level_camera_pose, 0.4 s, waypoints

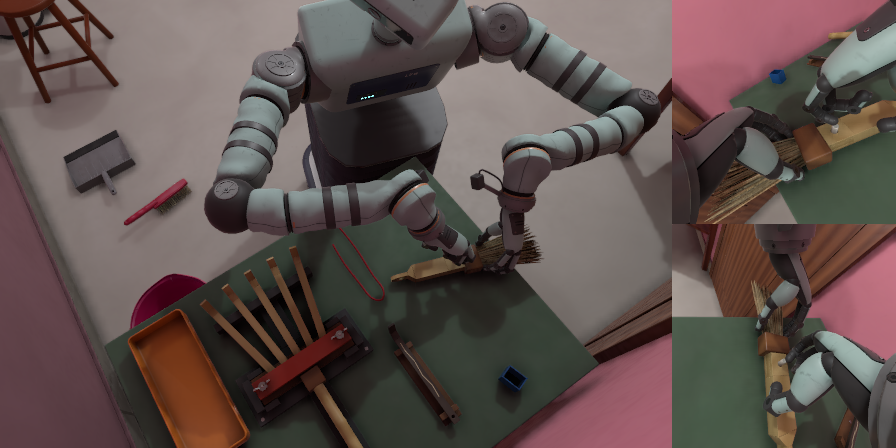R 162 911 369, -5 100 2, 89 5 -45, 20, tips 13 16 90, 14 62 91, 5 37 62. L 243 927 372, -42 90 -11, -35 -5 94, 40, tips 8 -11 106, 23 -61 106, 3 -67 106. Base. Camera 947, -5 90 43, 100 5 0
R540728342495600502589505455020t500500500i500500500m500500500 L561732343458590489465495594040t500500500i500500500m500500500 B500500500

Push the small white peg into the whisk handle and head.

R542727341498600496589500455014t501505500i501495500 L561732343458590488466496594025t503471495i498513497m500514496
